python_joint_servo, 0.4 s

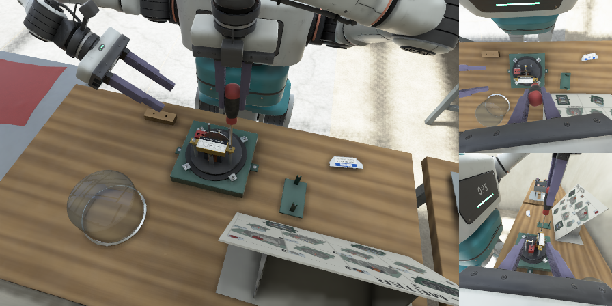R joints 116 83 -98 128 -37 61 131, 325 -134 1107, 2 83 -56, 100 -3 0, 56. L joints 125 18 -84 92 -54 104 -93, 358 33 1163, -1 -1 -100, -11 99 -1, 29. Torso joints 338. Base. Camera 747 111 1586, -53 -11 -84, -22 97 1
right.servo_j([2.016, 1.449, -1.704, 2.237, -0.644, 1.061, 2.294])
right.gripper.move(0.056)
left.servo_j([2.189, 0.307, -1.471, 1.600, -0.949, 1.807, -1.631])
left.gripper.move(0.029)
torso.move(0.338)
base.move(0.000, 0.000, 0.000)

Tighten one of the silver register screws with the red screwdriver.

right.servo_j([2.015, 1.451, -1.705, 2.239, -0.645, 1.060, 2.292])
left.servo_j([2.258, 0.298, -1.544, 1.574, -0.894, 1.777, -1.772])
left.gripper.move(0.019)
torso.move(0.339)
